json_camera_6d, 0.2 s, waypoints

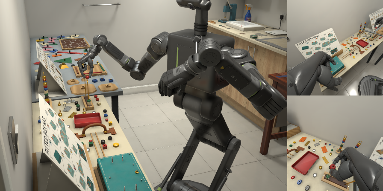R -324 -112 1781, 12 99 3, -95 12 -30, 8, tips 15 28 124, 16 58 125, 6 45 63, -10 42 56, -22 42 51. L 100 -9 1135, -1 68 73, 100 -4 5, 29, tips 15 -16 124, 15 -78 125, 6 -44 74, -10 -41 66, -22 -39 59. Base. Camera 826, 1 -91 -41
{"right": {"position": [-0.324, -0.112, 1.781], "rotation": [0.297, -0.007, -0.955, -0.948, 0.120, -0.296], "gripper": 0.008, "thumb": [0.015, 0.028, 0.124], "index": [0.016, 0.058, 0.125], "middle": [0.006, 0.045, 0.063], "ring": [-0.010, 0.042, 0.056], "little": [-0.022, 0.042, 0.051]}, "left": {"position": [0.100, -0.009, 1.135], "rotation": [-0.064, -0.730, 0.681, 0.998, -0.039, 0.052], "gripper": 0.029, "thumb": [0.015, -0.016, 0.124], "index": [0.015, -0.078, 0.125], "middle": [0.006, -0.044, 0.074], "ring": [-0.010, -0.041, 0.066], "little": [-0.022, -0.039, 0.059]}, "base": [0.000, 0.000, 0.000]}

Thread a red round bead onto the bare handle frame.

{"right": {"position": [-0.323, -0.106, 1.780], "rotation": [0.298, -0.008, -0.955, -0.948, 0.120, -0.296], "gripper": 0.000, "thumb": [0.016, 0.043, 0.120], "index": [0.018, 0.044, 0.120], "middle": [0.006, 0.045, 0.063], "ring": [-0.010, 0.042, 0.056], "little": [-0.022, 0.042, 0.051]}, "left": {"position": [0.100, -0.009, 1.134], "rotation": [-0.064, -0.730, 0.681, 0.998, -0.039, 0.052], "gripper": 0.030, "thumb": [0.015, -0.016, 0.124], "index": [0.015, -0.077, 0.125], "middle": [0.006, -0.043, 0.074], "ring": [-0.010, -0.041, 0.065], "little": [-0.021, -0.039, 0.059]}, "base": [0.000, 0.000, 0.000]}
